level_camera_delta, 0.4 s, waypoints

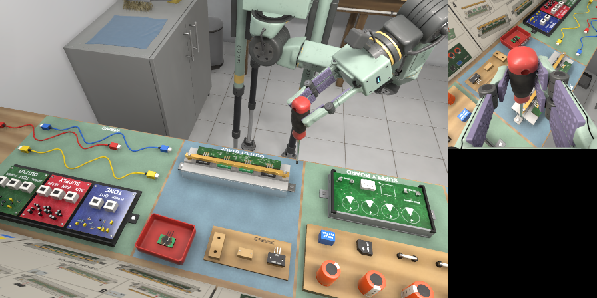R 150 358 408, -76 58 -30, -38 -2 93, 32. Camera 622, -1 75 66, 100 1 0

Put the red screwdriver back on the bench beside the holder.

R490507483521434474468
